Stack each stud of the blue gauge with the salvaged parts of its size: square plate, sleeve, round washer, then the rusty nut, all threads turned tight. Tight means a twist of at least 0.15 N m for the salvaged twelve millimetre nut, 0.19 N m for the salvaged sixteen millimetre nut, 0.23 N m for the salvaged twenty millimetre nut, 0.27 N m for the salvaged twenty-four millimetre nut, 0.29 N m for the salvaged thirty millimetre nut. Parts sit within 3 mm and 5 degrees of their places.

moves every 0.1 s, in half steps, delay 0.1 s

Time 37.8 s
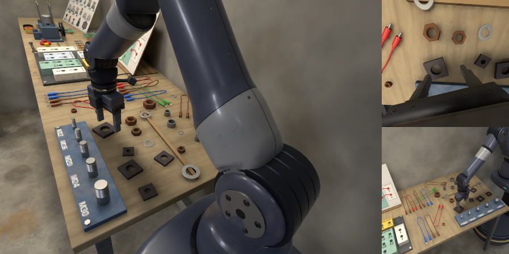C536 R449613388500600500582500443073e492496343

R481522517
R495518507
hold
R502502498
hold
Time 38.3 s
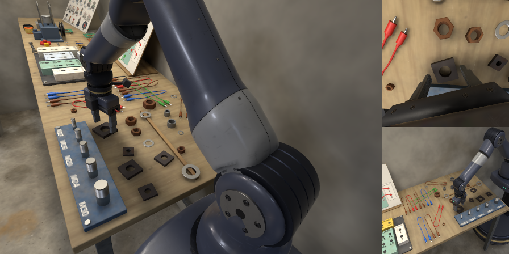C536 R446617390500600500583500444073e489500345

R502498498500498500500
hold
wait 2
R500504500
R500508500
R500510500
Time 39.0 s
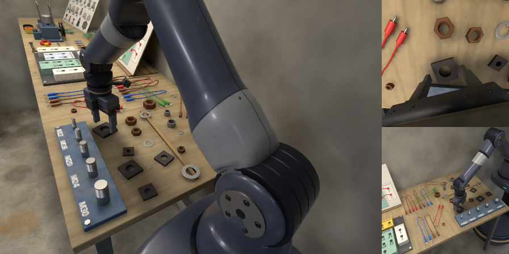C536 R446618390500600500584500445073e489501346

R502510500
R502510498
R502508498
R502508498
R502508500
